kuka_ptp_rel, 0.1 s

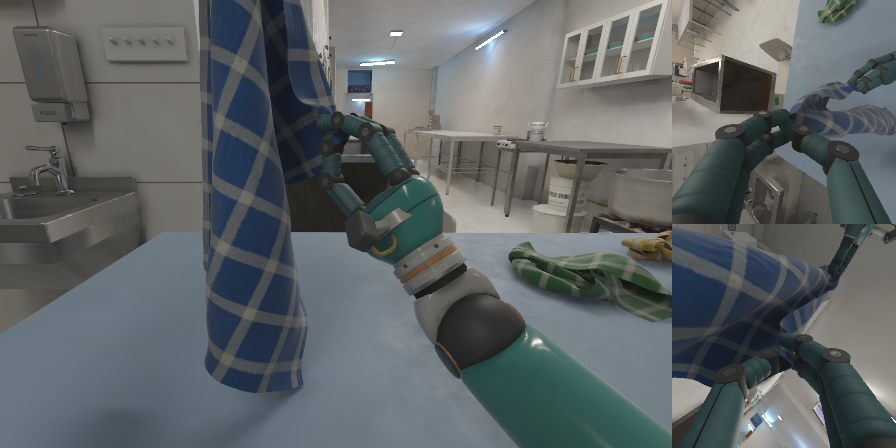R joints 30 3 -15 79 -16 40 47, 551 1 1081, 49 52 70, -35 -62 70, 0, tips 0 -3 145, 12 1 146, -12 4 147. L joints 107 58 -49 97 79 -85 64, 542 91 1325, 70 -27 -66, -70 -10 -71, 0, tips 0 5 144, 12 -2 146, -12 1 145. Torso joints 488. Base. Head 0 17. Camera 202 0 1090, 95 0 -30, 0 -100 0

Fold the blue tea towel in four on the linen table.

R: PTP_REL {A1 -1.48, A2 -0.52, A3 0.48, A4 2.31, A5 0.75, A6 -1.28, A7 0.39}
L: PTP_REL {A1 -0.27, A2 0.43, A3 0.19, A4 0.94, A5 0.10, A6 -0.08, A7 0.47}
